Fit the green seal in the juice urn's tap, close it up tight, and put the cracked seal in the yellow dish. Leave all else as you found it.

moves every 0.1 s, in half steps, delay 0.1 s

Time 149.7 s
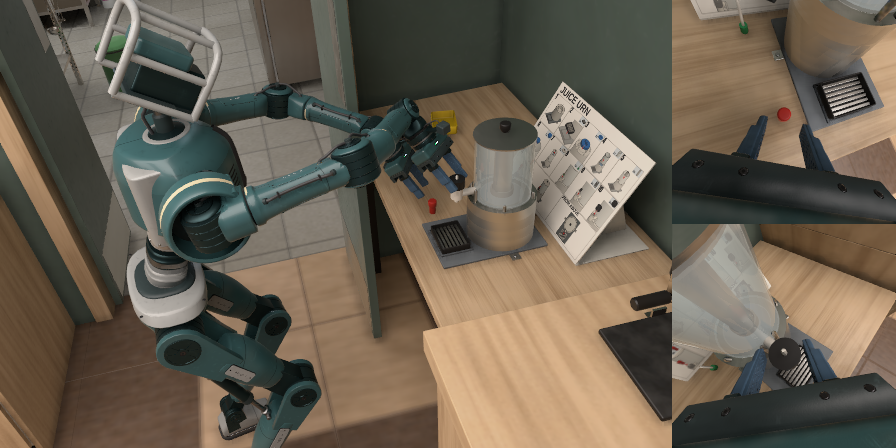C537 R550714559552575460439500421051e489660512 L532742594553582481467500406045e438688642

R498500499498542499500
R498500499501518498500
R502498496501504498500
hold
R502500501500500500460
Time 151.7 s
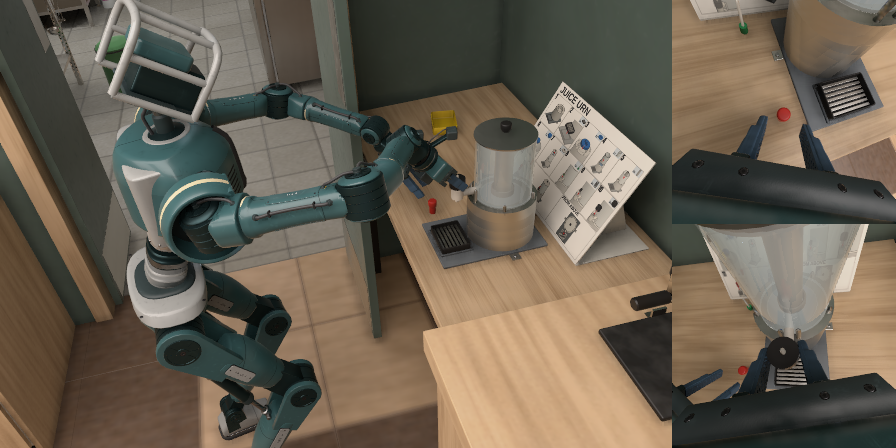C537 R550714561557575534551500414039e491656476 L532742594553582481467500406045e438688642

R495500506502434501500
R495500506502440501500
R495500506502438501500
R493500506502436501500
R493500506502448501500
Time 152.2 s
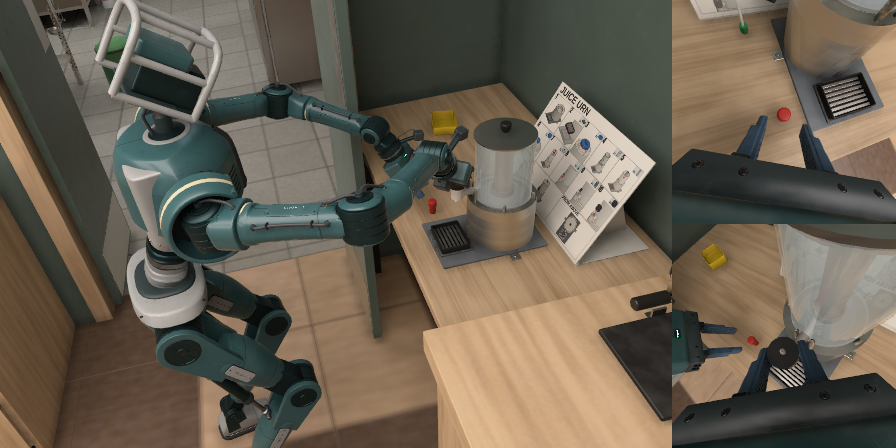C537 R550714561532575557587500451039e490661469 L532742594553582481467500406045e438688642

R495500506502470501500
hold
hold
hold
R500500500500500500500
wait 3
R499500502500500500514
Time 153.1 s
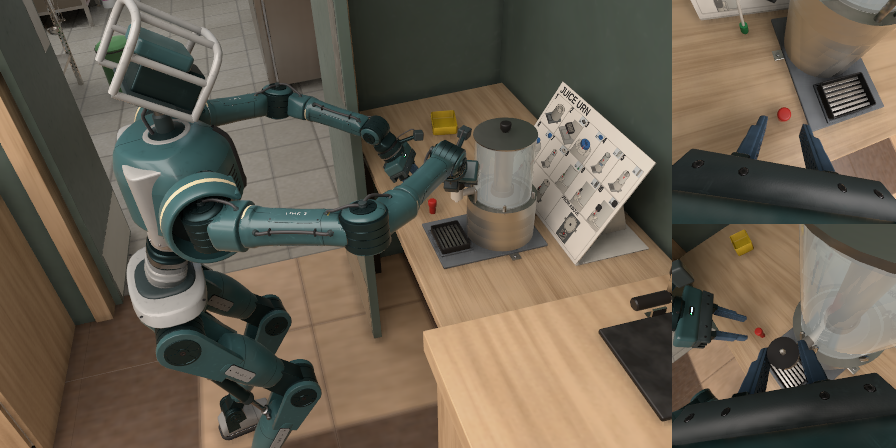C537 R550714561521575562595499468039e490667469 L532742594553582481467500406045e438688642

R499500502500500500512
hold
hold
R500500500500508500500
R502502501499530502500
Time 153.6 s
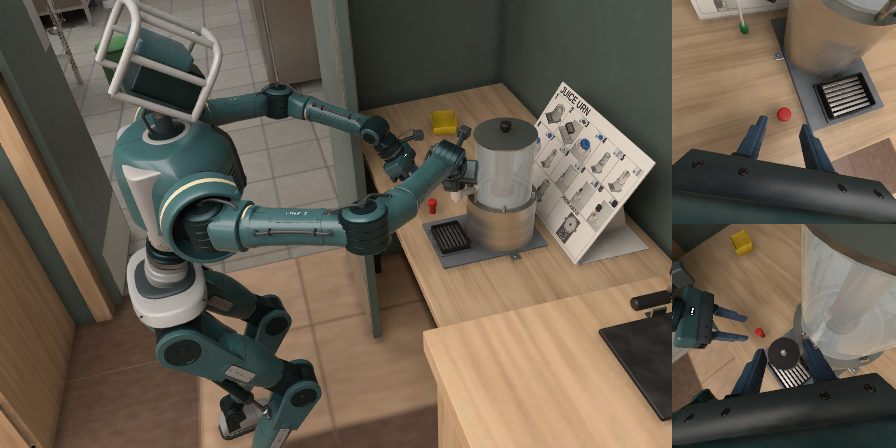C537 R549714561522575562595500468051e490666469 L532742594553582481467500406045e438688642

R502500501500550500500
R502500501500560500500
R501500498500562500500e500462520
R503500499500562500500e503486523
R503500497500568500500
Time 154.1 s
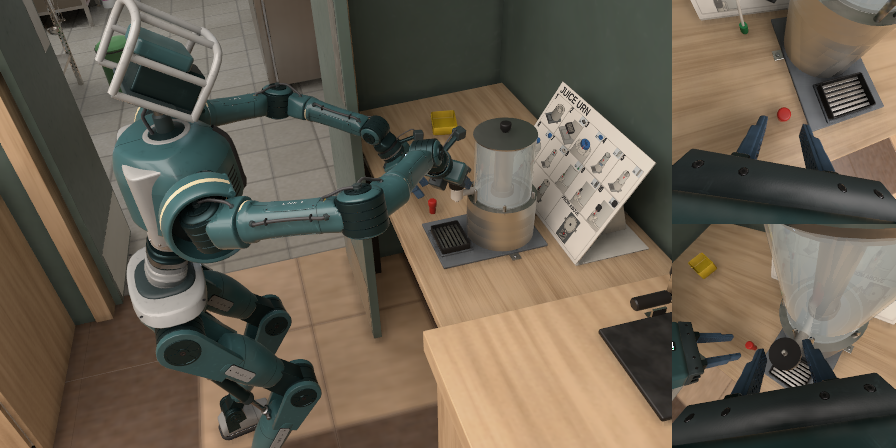C537 R550714562544575549574500433051e490658471 L532742594553582481467500406045e438688642

R504502495500582500500
R505498494500594500500
R505500494500606500500
R503500493498610499500
R498500495498606499500
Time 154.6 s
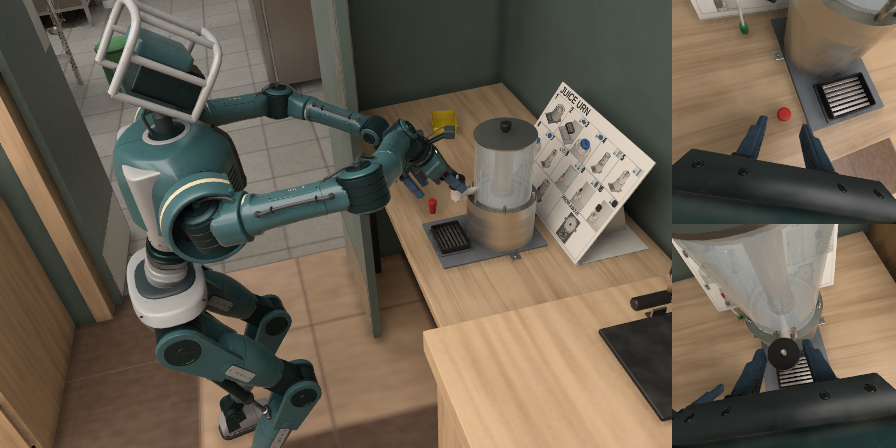C537 R551714560566575505507500400051e492656489 L532742594553582481467500406045e438688642

R495500496499596497500
R495500496500586500500
R497500497500570500500
R496500498500556500500
R496500498498536499500
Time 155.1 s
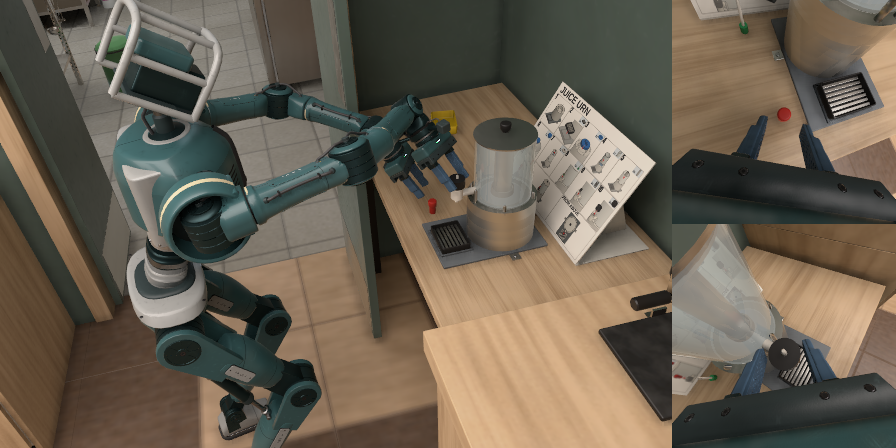C537 R550714559546575453428500430051e485665524 L532742594553582481467500406045e438688642

hold
hold
hold
R502500501500500500460
R502500501500500500460
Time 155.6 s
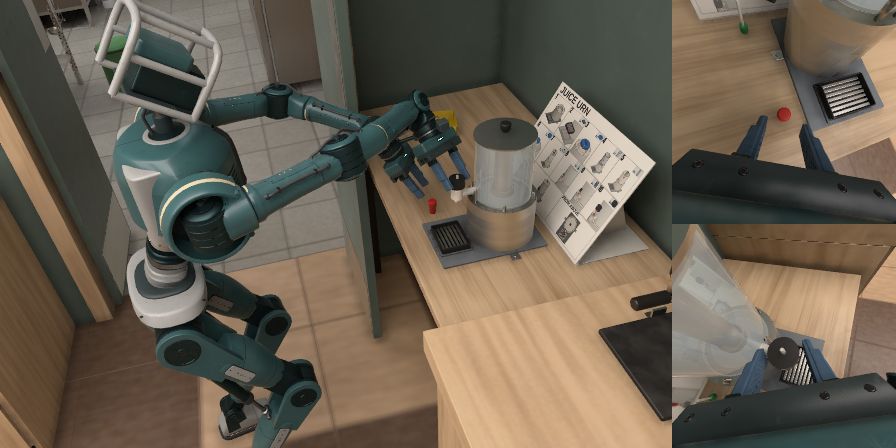C537 R550714559540575448421500439051e483666528 L532742594553582481467500406045e438688642

R500502500500500500460
R500502500503498499460
hold
R502502501500482500500
R503502503500462500500
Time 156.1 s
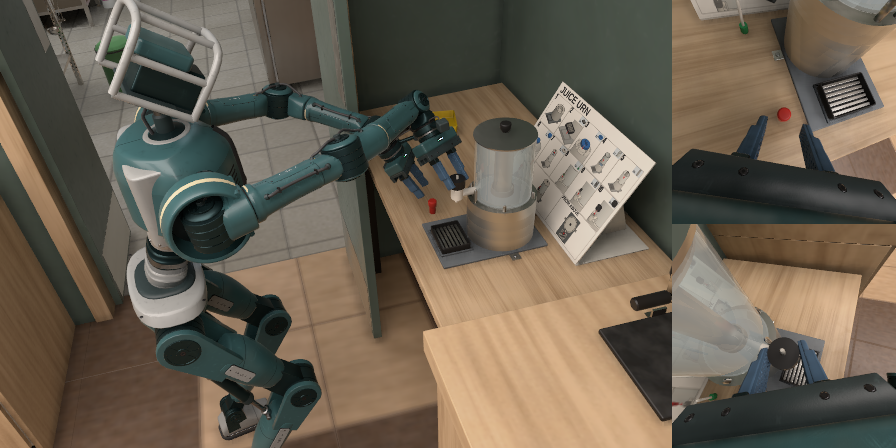C537 R550714559541575448421500438039e483666527 L532742594553582481467500406045e438688642

R505502502502442501500
R505502504502426501500
R503502503502414501500
R502502505501402503500
R501502507501392503500e509484366
